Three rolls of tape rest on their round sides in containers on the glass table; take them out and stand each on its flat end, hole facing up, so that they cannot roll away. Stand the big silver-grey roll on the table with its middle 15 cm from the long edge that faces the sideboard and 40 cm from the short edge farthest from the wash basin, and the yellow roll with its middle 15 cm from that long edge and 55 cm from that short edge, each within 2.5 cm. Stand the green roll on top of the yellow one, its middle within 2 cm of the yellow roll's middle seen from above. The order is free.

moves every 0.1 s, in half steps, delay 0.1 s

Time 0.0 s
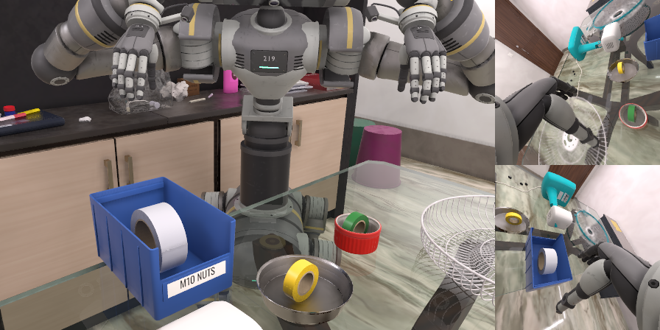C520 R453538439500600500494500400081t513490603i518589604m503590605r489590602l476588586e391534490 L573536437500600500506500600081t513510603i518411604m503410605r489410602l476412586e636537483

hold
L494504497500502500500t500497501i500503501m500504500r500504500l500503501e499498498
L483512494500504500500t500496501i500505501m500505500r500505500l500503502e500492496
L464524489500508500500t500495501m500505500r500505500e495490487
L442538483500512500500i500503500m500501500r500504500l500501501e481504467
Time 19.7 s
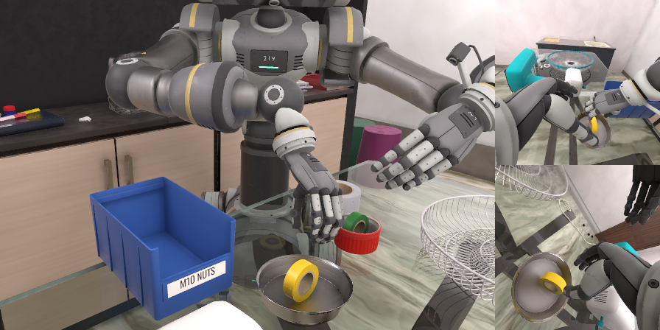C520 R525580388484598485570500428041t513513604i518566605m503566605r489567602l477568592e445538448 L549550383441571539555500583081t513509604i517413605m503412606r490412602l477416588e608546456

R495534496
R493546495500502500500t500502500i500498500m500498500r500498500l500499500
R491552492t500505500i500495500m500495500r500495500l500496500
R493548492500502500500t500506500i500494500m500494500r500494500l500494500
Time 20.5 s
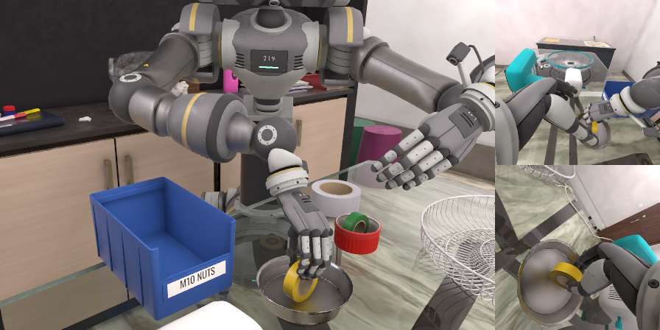C520 R523595386484598486569501427020t513523604i518556605m503556605r489555602l477557592e446545449 L549550383441571539555500583081t513509604i517413605m503412606r490412602l477416588e608546456

Rt500499500i500498500m500498500r500499500l500498500
Rt500502500i500496500m500496500r500498500l500498500
Rt500501501i500497500m500496500
Rt500503500i500497500m500497500
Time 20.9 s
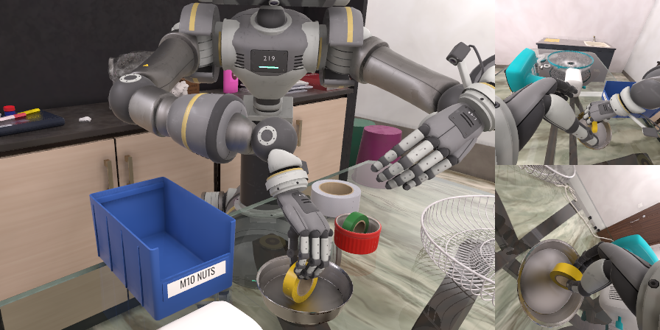C520 R523595386484598485569500427017t513524604i518553605m503553605r489553602l477554592e446545449 L549550383441571539555500583081t513509604i517413605m503412606r490412602l477416588e608546456

Rt500504499m500499499r500497500l500497500
Rt501512496i500495498m500498499r500496500l500496500
Rt502519493i500491496m500496498
R500486500i499490496m500495498
R500468500t501517494i499489497m500494498r500498500
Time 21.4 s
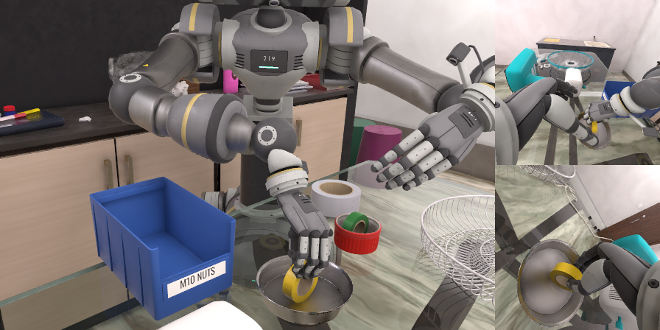C520 R523595386484598486569501427015t513527603i518553605m503554605r489550602l476551592e446544449 L549550383441571539555500583081t513509604i517413605m503412606r490412602l477416588e608546456

R499442503497498495500
R499424510497496490500
R497426515493494483500i500488496
R496440521489490476500
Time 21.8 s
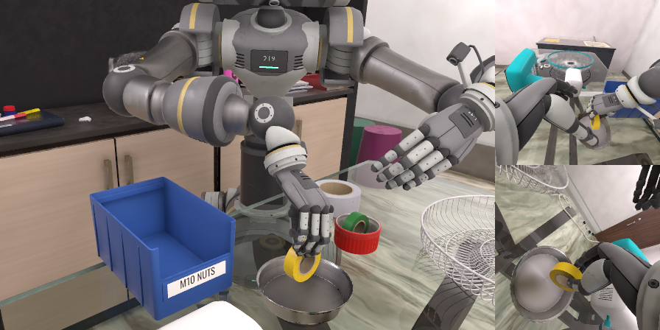C520 R523581387489598483570495429014t513527604i517553605m503553605r489549602l476550592e440539449 L549550383441571539555500583081t513509604i517413605m503412606r490412602l477416588e608546456

R495458524486488471500
R495468524485488470500r501496499e449528527 L497502502
R496472525487488469500 L486502512
R496472525488488470500 L471504526e514508513
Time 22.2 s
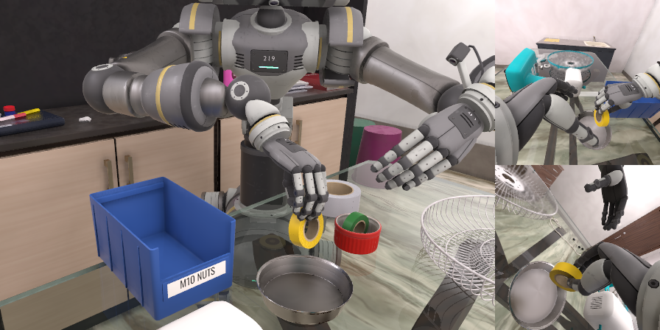C520 R523572392512595473572472437014t513526604i518553605m503553605r489549603l476550592e429544455 L549550384441571539555500583081t513509604i517413605m503412606r490412602l477416588e609547456

R496470525485488470500 L452508541e517512518
R496472525485486470500 L440512553
R496474525485486470500 L447510544
R495476524486488471500 L468506528
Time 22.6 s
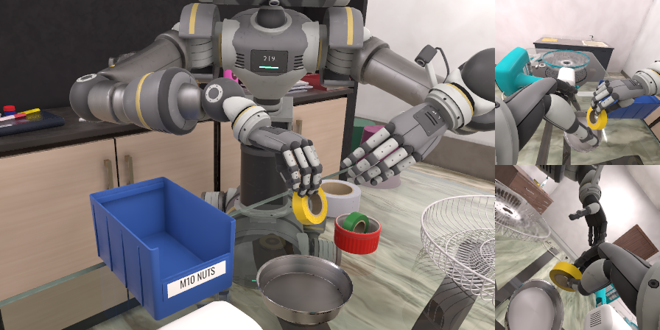C520 R522566398536586465569450448014t514526604i518553605m503553605r489548603l476550592e420549462 L538552393442571539555500583081t513509604i517413605m503412606r490412602l477416588e612550459

R497476523487488473500 L485504513
R498478520488490475500
R499484514492494482500
R500492507496496489500
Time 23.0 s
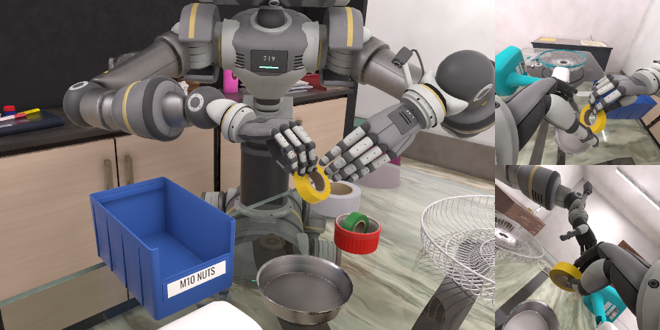C520 R522560402555574461561433459014t514526604i518553605m503553605r489548603l476550592e416553467 L535553396441571539555500583081t513509604i517413605m503412606r490412602l477416588e612551460

R499496503
R498500501499498498500t499517494i499489496r500498499
hold
R500500500
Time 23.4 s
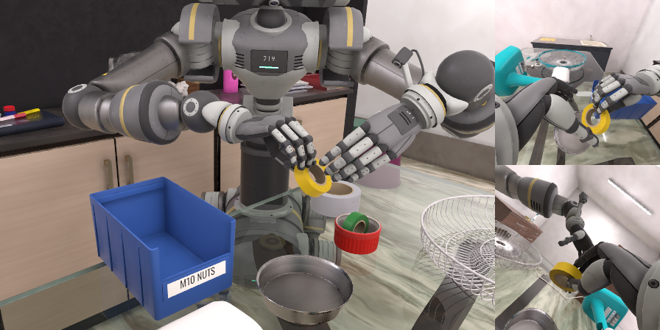C520 R522559403559571461559430461014t513526604i517553605m503553605r489549603l476550592e415553467 L535553396441571539555500583081t513509604i517413605m503412606r490412602l477416588e612551460

hold
Rr501497498 L497504502
L490512506
L482522513503502501500
